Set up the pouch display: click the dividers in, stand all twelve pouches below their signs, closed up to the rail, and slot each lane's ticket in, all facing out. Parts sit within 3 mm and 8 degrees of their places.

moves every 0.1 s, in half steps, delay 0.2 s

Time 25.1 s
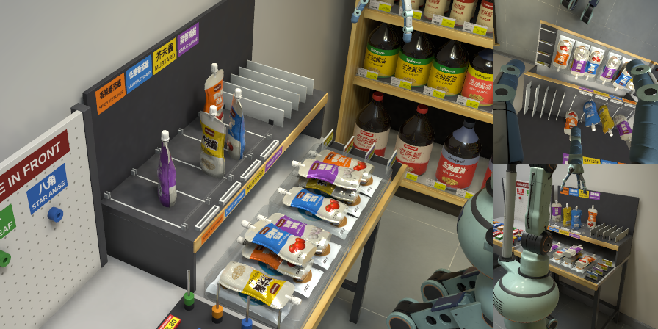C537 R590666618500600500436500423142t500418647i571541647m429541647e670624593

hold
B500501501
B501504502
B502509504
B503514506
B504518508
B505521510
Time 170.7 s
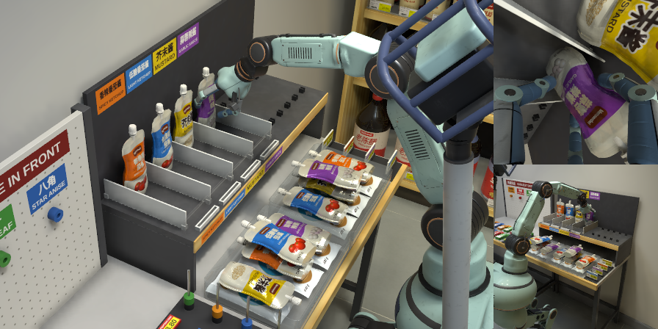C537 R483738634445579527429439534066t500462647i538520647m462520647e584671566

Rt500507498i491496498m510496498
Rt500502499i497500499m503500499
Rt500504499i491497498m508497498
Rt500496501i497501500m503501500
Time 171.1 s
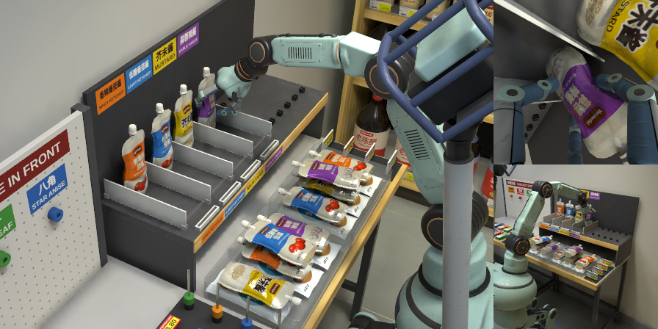C537 R483738635445579527429439534058t500467645i534518647m466518646e584671566

R501494498
R503490500i497501500m504502500
R507486497i495501500m505501500
R512484494m506501500
R518482488500502500500i494500500m506501500
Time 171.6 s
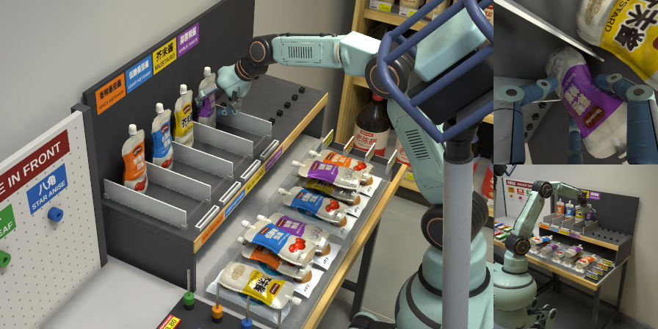C537 R483737635445579527429439534061t500464646i535518647m465518647e585670566

R526484484i494500499m507501499
R533486482500502500500i493500499
R536490481
R532494483500502500500m507501499
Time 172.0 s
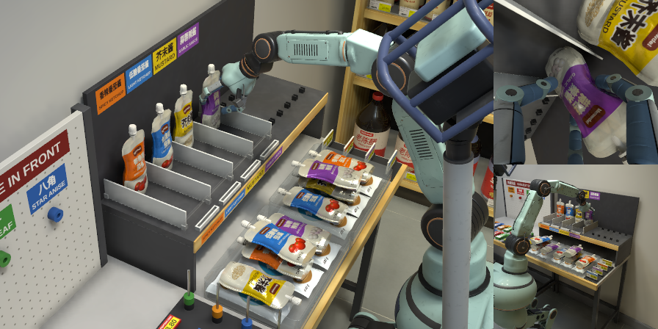C537 R487734632445579528429439535060t500464646i534519647m466519647e588668563

R525496486i493500498
R518498488500502500500
R512498494i493500498
hold
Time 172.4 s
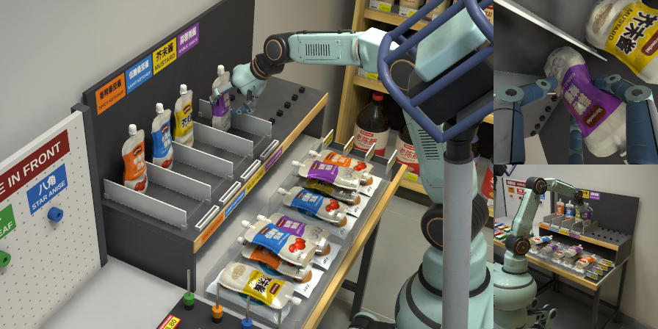C537 R494733629445579528430438536059t500464646i533518647m467519647e594664559

hold
Ri494501499
R501498498
Rm506500498
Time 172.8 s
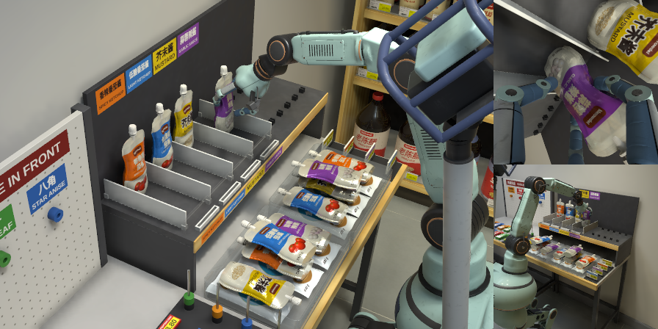C537 R495733628446579529430439536058t500464646i532518646m468519647e595663558

hold
hold
hold
Ri495501499
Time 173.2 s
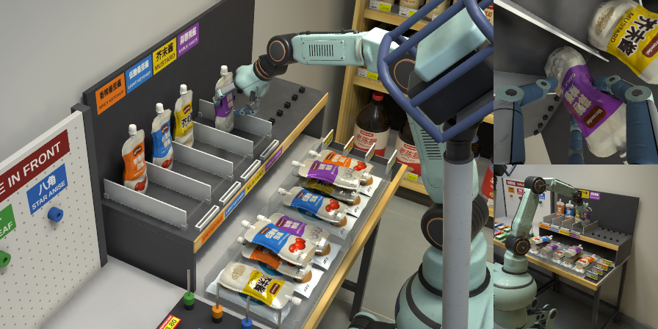C537 R495733628446579529430439536057t500464646i532518646m468518646e595663558

hold
hold
Rm505501499
hold
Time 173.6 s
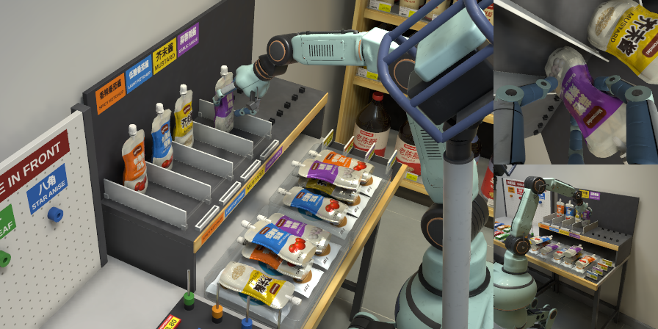C537 R495733628446579529430439536057t500464646i532519646m469518646e595663558

hold
hold
R500502500
R500506500
R500512500m504501500
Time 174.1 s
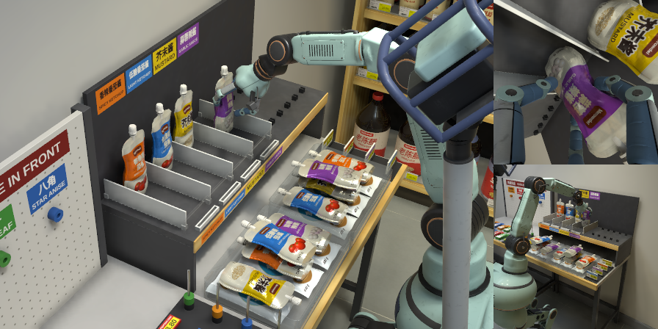C537 R495733628446579529430439536057t500464646i532519646m468518646e595663558

R500516500
R500516500
R500516500
R500512500
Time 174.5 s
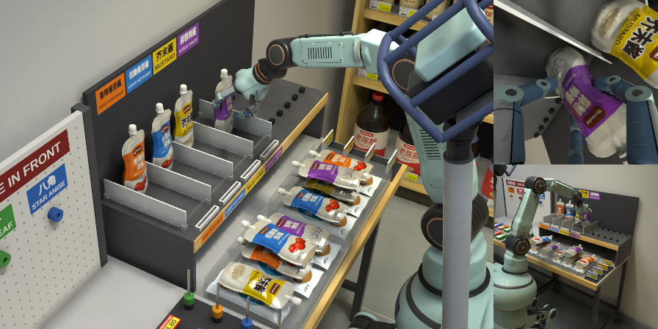C537 R495736628446579529430439536058t500464646i532519646m467519647e594664558

R500508500
Rm506500499
R503502500
Ri496499500m506499499
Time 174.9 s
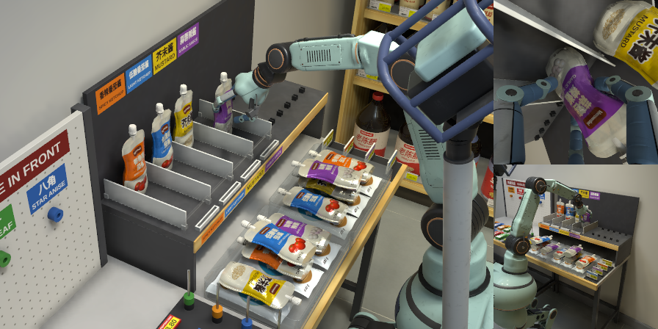C537 R495738628445579529430438536058t500464646i531519646m467519647e593664559

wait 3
Rm505498499
Ri495499499
Rm505498498
Ri495498498
hold
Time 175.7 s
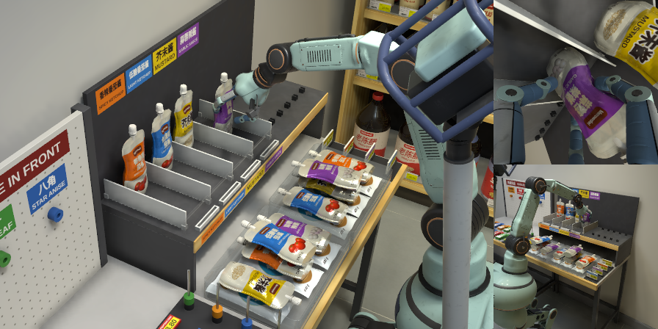C537 R495738628445579529430438536058t500464646i532519647m468519647e594664559

hold
Ri496499499m504500499
hold
Rm504500500
R500498500m504500500
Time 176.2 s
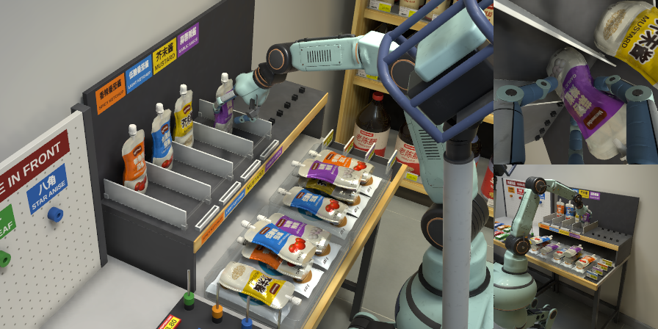C537 R495738628445579529430438536057t500464646i532518646m469518646e594664559

R500496500
R500492500i496500500
R500488500
R501486498
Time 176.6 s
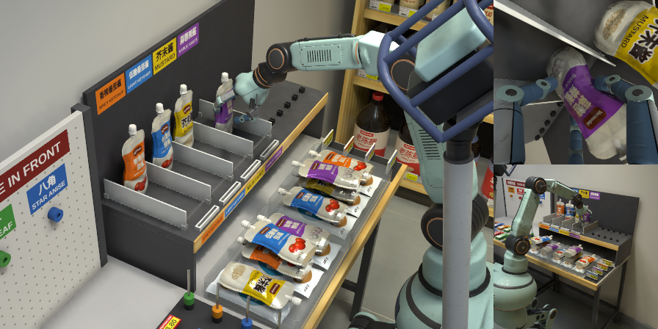C537 R495738628446579529430439536057t500464646i532518646m468518647e594664559

R501484498
R501484498
R500488500
R500492500
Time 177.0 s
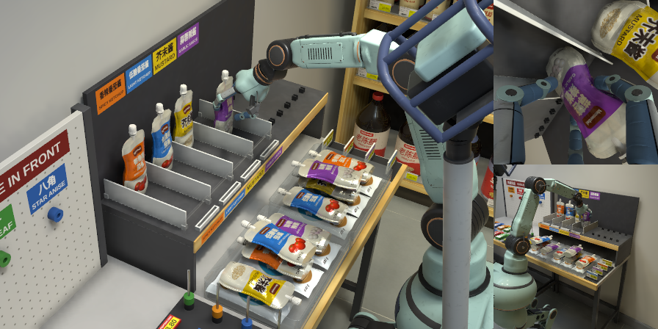C537 R495735628446579529430439536058t500464646i533518647m468518647e594664558

Ri495501499m504501499
R501496498
hold
hold
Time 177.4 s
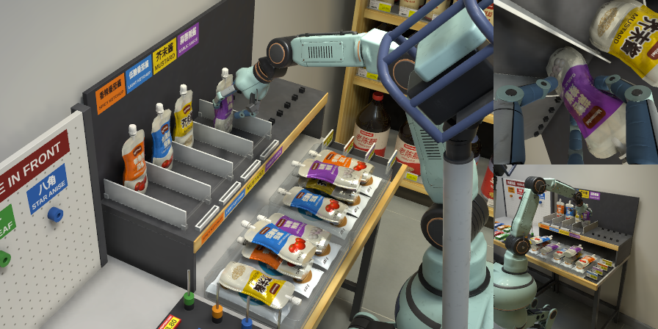C537 R495734628446579529430439536058t500464646i533518647m468518647e594663558

Rm505501499
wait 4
Ri494501498
hold
Rm505502499
